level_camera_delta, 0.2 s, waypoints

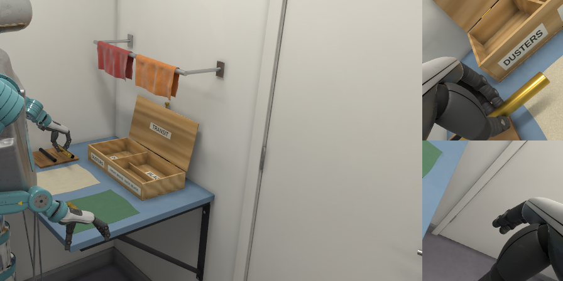R -314 824 1188, 16 99 6, 90 -17 40, 96, tips 15 -12 123, 21 106 124, 4 106 125. L -584 792 1814, 3 100 4, -73 4 -68, 12, tips 16 -33 124, 22 -60 125, 5 -60 125. Base. Camera 1675, 3 36 93, 100 -9 0

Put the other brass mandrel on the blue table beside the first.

R500500500 L520500464500500500488t503475490i498517493m500509496 B500500500
